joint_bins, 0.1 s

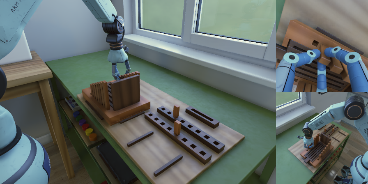R joints -24 33 96 -7 41 120, 478 218 103, 6 0 -100, -2 -100 0, 12, tips 0 -12 146, 14 6 146, -12 6 146. Torso joints 270. Base. Camera 72 -510 466, 51 72 -47, 81 -58 -2

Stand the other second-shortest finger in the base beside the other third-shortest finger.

128 128 128 128 128 128 0 128 128 128 129 128 128 127 128 128 128 128 128 128
